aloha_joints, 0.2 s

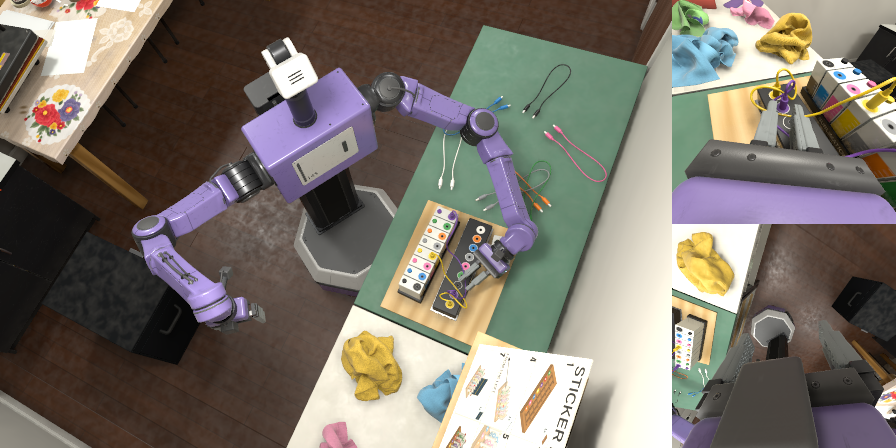R joints 154 67 52 91 -8 -146 101, 441 -419 1209, 0 0 -100, -36 -93 0, 94. L joints 64 44 105 64 123 75 -114, 609 153 911, 6 -91 -40, -100 -6 -2, 22. Torso joints 751. Base. Camera 901 -167 2490, -39 6 -92, 51 84 -17
[1.109, 0.762, 1.829, 1.119, 2.143, 1.315, -1.990, 0.23, 2.692, 1.161, 0.905, 1.588, -0.135, -2.556, 1.760, 1.00, 0.751, 0.000, 0.000, 0.000]

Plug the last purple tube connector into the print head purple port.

[1.119, 0.782, 1.829, 1.120, 2.141, 1.343, -1.998, 0.23, 2.691, 1.161, 0.905, 1.587, -0.136, -2.556, 1.759, 1.00, 0.751, 0.000, 0.000, 0.000]
